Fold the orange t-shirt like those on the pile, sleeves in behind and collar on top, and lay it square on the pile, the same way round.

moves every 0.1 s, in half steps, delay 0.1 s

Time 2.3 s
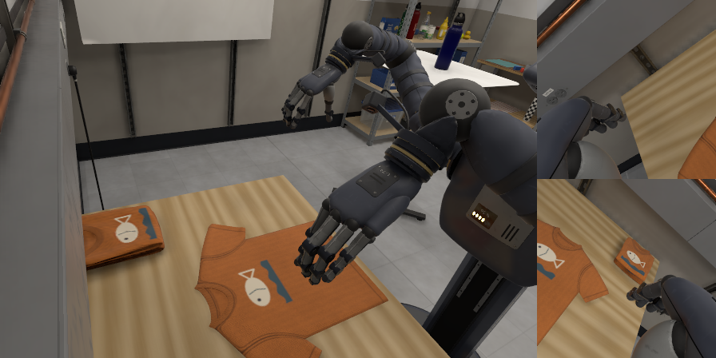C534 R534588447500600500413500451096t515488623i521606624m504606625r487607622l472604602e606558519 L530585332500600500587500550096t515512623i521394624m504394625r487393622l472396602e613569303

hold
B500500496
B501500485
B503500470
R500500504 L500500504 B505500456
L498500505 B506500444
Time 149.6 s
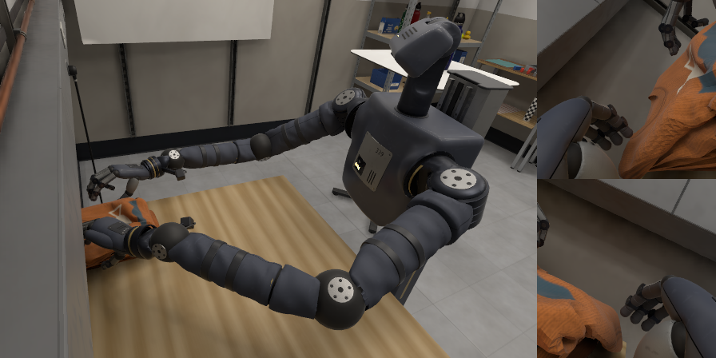C534 R403652428453564439444425464050t515515625i521580626m504579625r488577622l482534583e506644508 L419647378443582500573550453050t515486624i521421625m504421625r488420622l472418609e538619338

R502500493503500497500 L499502498
R503500490501500497500
R499498492501500497500 L497502499
R497500491503500497500
R494500489503500497500
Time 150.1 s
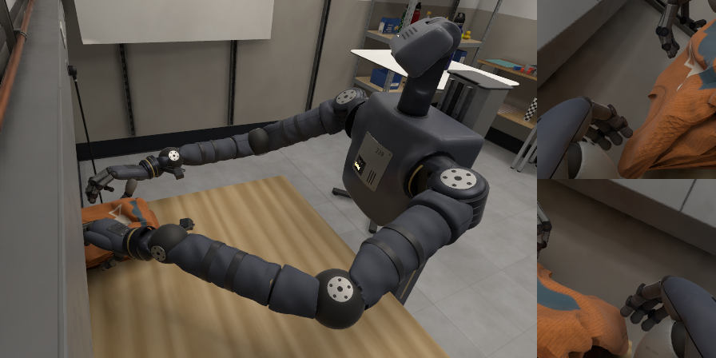C534 R404652426456567441441428462050t515515625i521580626m504579625r488577622l482534583e503640509 L419647378443582500573550453050t515486624i521421625m504421625r488420622l472418609e538619338

R491500488501500497500 L499502498
R489500487501500497500
R485502489500500496500 L499502498
R482500492501500497500
R482498492501500497500 L498502501
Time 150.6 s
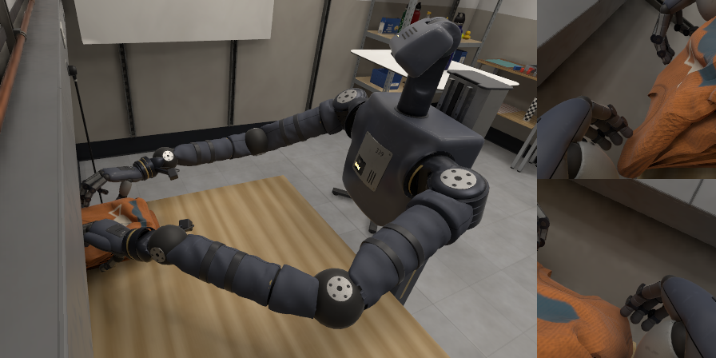C534 R401652423458570442439431461050t515515625i521580626m504579625r488577622l482534583e501637505 L419648377443582500573550453050t515486624i521421625m504421625r488420622l472418609e538619338

R486500492
R492500496502500499500 L500500500
hold
R500498500
hold
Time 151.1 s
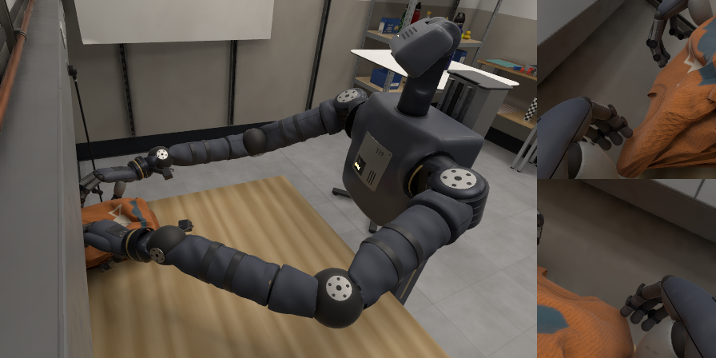C534 R398652422459571443438432460050t515515625i521580626m504579625r488577622l482534583e500636500 L418648377443582500573550453050t515486624i521421625m504421625r488420622l472418609e538619339

hold
hold
hold
L501500497
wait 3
Rt500508500i500495500m500495500r500495500l493516523 Lt500494500i500505500m500505500r500505500l500505500
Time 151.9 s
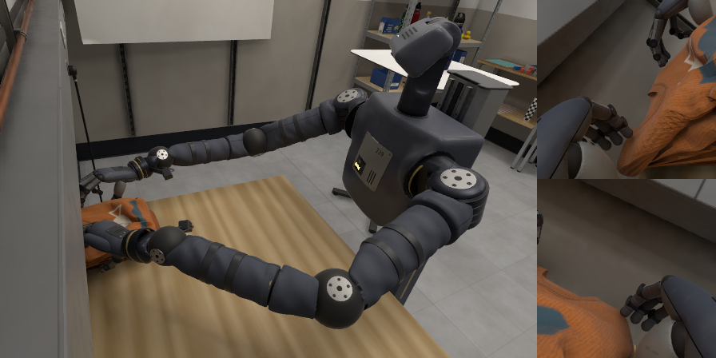C534 R398652421459571443438432460050t515515625i521580626m504579625r488577622l482534583e500636500 L418648377443582500573550453050t515486624i521421625m504421625r488420622l472418609e538619338

Rl490522526
Rt500508500i500495500m500495500r500495500 Lt500495500i500505500m500505500r500505500l500505500
Rt500507500i500494500m500495500r500494500l496506505 Lt500496500i500505500m500505500r500506500l500505500
Rt500507500i500494500m500495500r500494500l499498501 Lt500496500i500505500m500505500r500506500l500505500
Rt500506500i500494500m500495500r500494500l500496500 Li500505500m500505500r500506500l501505500
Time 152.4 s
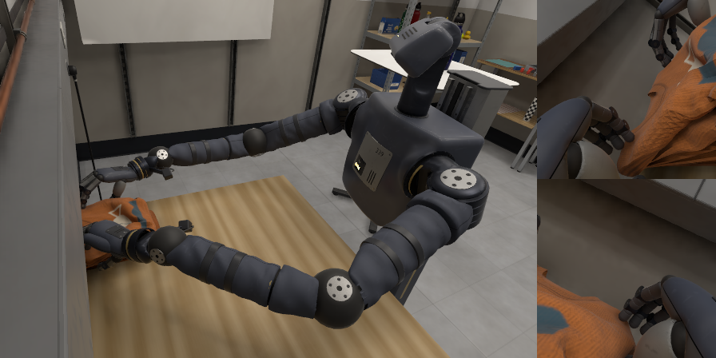C534 R398652422459571443438432460032t515525625i521572626m504572625r488569622l472554609e500636500 L418648377443582500573550453036t515479624i521428626m504428625r488428622l472426609e538619338

Rt500506500i500494500m500495500r500494500l500495500 Lt500496500i500506500m500505500r500506500l501505500
Rt500505500i500494500m500495500r500494500 Lt500496500i500506500m500505500r500506500l500505500
Rt499506500i500494500m500495500r500494500 Lt500496500i500506500m500505500r500506500l500505500
Rt499506500i500494500m500495500r500494500 Lt500496500i500506500m500505500r500506500l500505500
Rt500506499i500493499m500495500r500494500 Lt500496500i500506500m500505500r500506500l500505500
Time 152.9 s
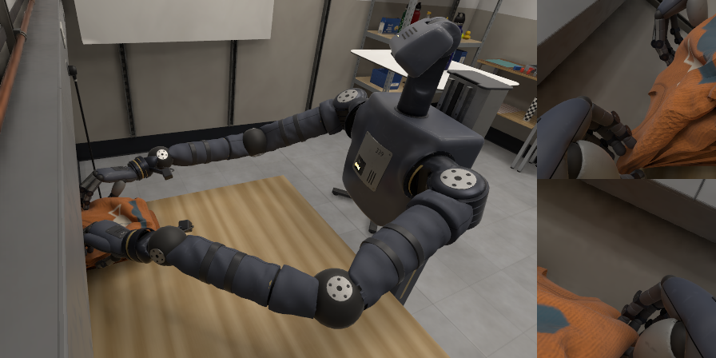C534 R398652422459571443438432460015t515534625i521563626m504564625r488560622l472549609e500636500 L418648377443582500573550453022t515474624i521437626m504436625r488438622l472433609e538619338

Rt500506499i500493499m500495500r500494500 Lt500495500i500506500m500505500r500506500l500505500
Rt500506500i500493500m500495500r500494500 Lt500495500i500506500m500505500r500506500l500505500
Rm500495500r500494499 Lt500495500i500507500m500506500r500506499l500505500
Rt500506500i500492499m500495500r500494499 Lt500495500i500507499m500506500r500506499l500505500
Rt500509499i500494499m500494500 L500500500t499494500i500508499m500506500r500505500l500505500
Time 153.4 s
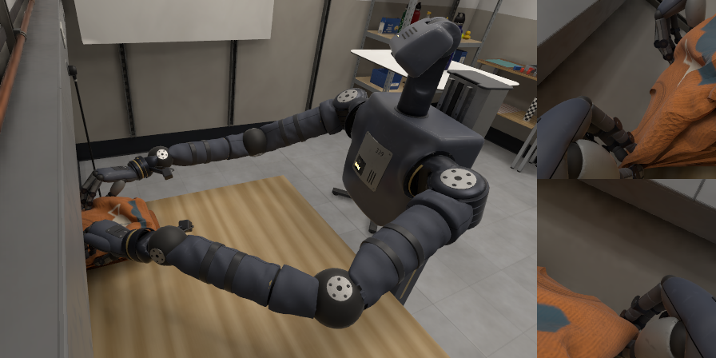C534 R398652422459571442438432460005t515538626i521558627m504558626r488550622l472549609e500636500 L418648377443582500573550453008t516467625i521444627m504444626r488447622l472441609e538619339

Rt500504498i500496498m500494499 Lt500494499i500508498m500506499r500504500l500505500
Rt500504498m500493499 Lt500492499m500506499r500504500l500506500
Rm500492498 Lt500492499i499504499m500506499l500506500
Rm500493499 Lt502480493i498512495m501505497
Rt501515496i499492498m500496498 Lt504464483i497522490m501511494
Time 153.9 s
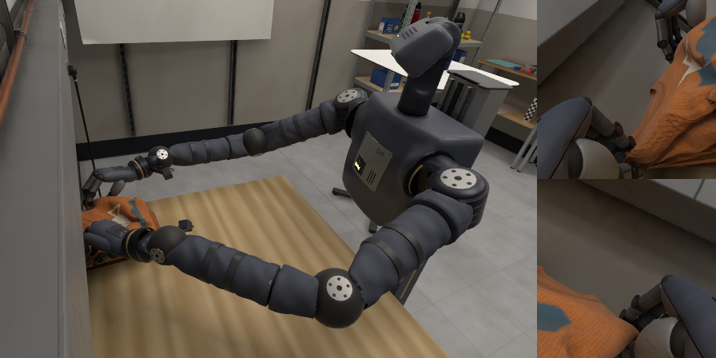C534 R398652422459571443438432460004t515536626i521557626m504552627r488547621l472549609e500636500 L418648377443582500573550453001t515465626i522447626m504450627r488453622l472450610e538619339

Rt503532487i498483494m501492495 Lt507453471i496530484m502515491
Rt506546474i498475488m501487492 Lt507455472
Rt507548470i498472486m501485491 Lt507457473m503513492
L500502500500498500500
Rm502484491
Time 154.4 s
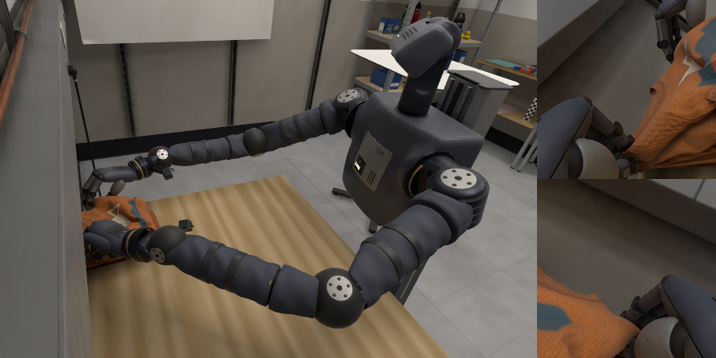C534 R398652422459571442438432460001t516539625i521556626m506554627r488547621l472549609e500636500 L418648377443582500573550453000t515460624i522446627m503450626r488454622l472451609e538619339

Lm502514492
hold
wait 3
L501502502
hold
hold
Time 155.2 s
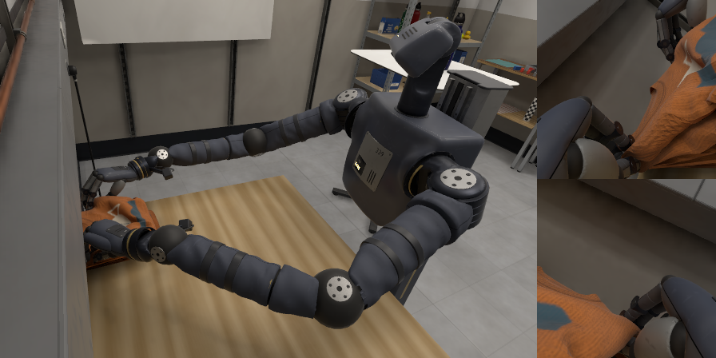C534 R398652422459571442438432460001t516539625i522556626m505555627r488547621l472549609e500636500 L418648377443582499573550454000t515460624i522446627m503450626r488454622l472451609e538620339

L498500501
hold
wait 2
L501502502
hold
hold
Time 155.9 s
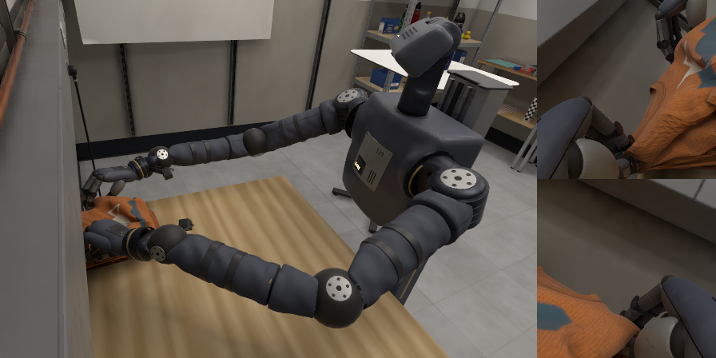C534 R398652422459571443438432460001t516539625i522556626m505555627r488547621l472549609e500636500 L418648378443582499573550454000t515460624i522446627m503450626r488454622l472451609e538620339

hold
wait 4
R503492501 L503492503
R506482504e494484524 L507484506500498500500
R508474505 L511476507
R510472505499500498500 L514474508
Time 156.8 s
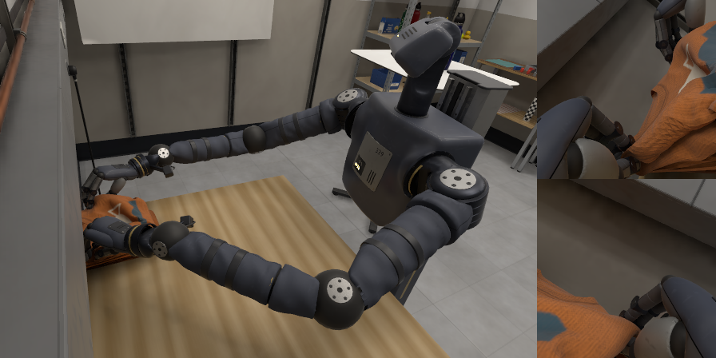C534 R399650422459571443438432460001t516539625i522556626m505555627r488547621l472549609e499634502 L419646378443582499573550454000t515460624i522446627m503450626r488454622l472451609e538620338

R513472506 L514472510500498500500
R511470507 L514470510
R514468508 L516470509500498500500
R516466509 L519470510
R521466509501500497500 L522470513499498498500
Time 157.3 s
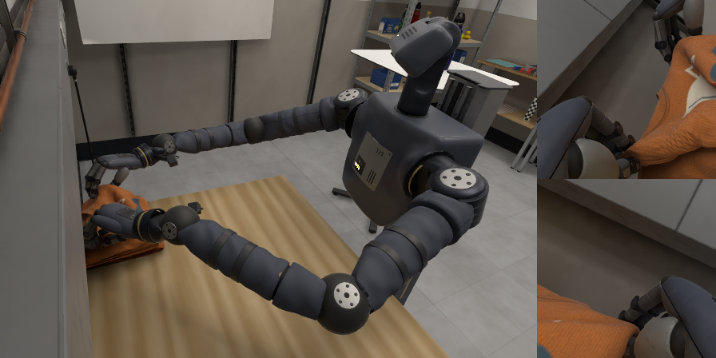C534 R402642424459571442438432461001t516539625i522556626m505555627r488547621l472549609e498629510 L423639381443582498574550455000t515460624i522446627m503450626r488454622l472451609e540619336

R521466511 L525468514
R524466512501500497500 L527468515497496499500
R528468513 L529470515
R531468514501500497500 L530472519499496498500
R532468516 L533472520
